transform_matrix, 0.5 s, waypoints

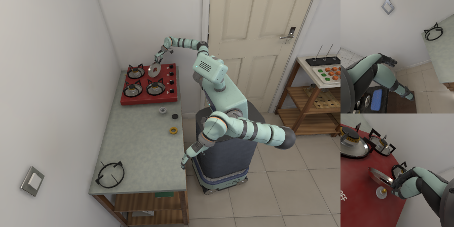R 326 -686 156, 13 0 -99, 99 2 13, 0, tips 10 34 103, 21 40 104, 8 46 105. L 399 426 385, 0 0 -100, -97 -25 0, 81, tips 13 10 103, 18 -89 104, 3 -90 105. Base. Camera 530 816 1118, -11 -67 -73, -96 26 -9
right matrix: -0.015 0.992 0.128 0.326 1.000 0.015 0.001 -0.686 -0.001 0.128 -0.992 0.156; gripper: 0.000; thumb: 0.010 0.034 0.103; index: 0.021 0.040 0.104; middle: 0.008 0.046 0.105
left matrix: 0.255 -0.967 0.001 0.399 -0.967 -0.255 0.004 0.426 -0.003 -0.002 -1.000 0.385; gripper: 0.081; thumb: 0.013 0.010 0.103; index: 0.018 -0.089 0.104; middle: 0.003 -0.090 0.105
base: 0.000 0.000 0.000

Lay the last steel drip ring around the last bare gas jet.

right matrix: -0.017 0.992 0.125 0.291 1.000 0.016 0.004 -0.685 0.001 0.125 -0.992 0.095; thumb: 0.015 0.050 0.096; index: 0.018 0.034 0.101; middle: 0.005 0.035 0.099
left matrix: 0.255 -0.967 0.001 0.400 -0.967 -0.255 0.003 0.426 -0.003 -0.002 -1.000 0.385
